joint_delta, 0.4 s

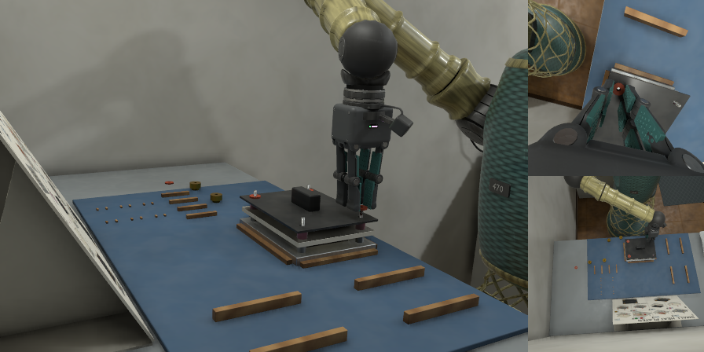R joints 127 13 68 106 -57 -71 -21, 595 142 95, 0 0 -100, 98 20 0, 19. Torso joints 420. Base. Camera 990 931 342, -28 -93 -24, -96 28 3

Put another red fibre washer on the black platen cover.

R499500498502498503501496 B500500500
